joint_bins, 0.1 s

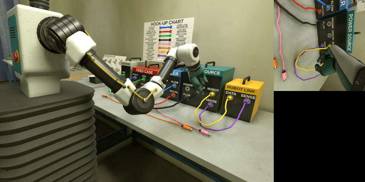R joints 35 30 98 21 -93 -42, 553 -449 164, 10 -55 -83, 85 48 -21, 0, tips 16 35 122, 17 56 123, 6 44 73, -10 40 64, -21 39 58. Torso joints 319. Base. Camera -200 -722 377, 70 66 -28, 69 -72 3

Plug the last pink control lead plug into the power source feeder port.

119 136 133 130 133 145 31 128 126 129 128 130 128 128 128 128 128 128 128 128 128 128 128 128 128 128
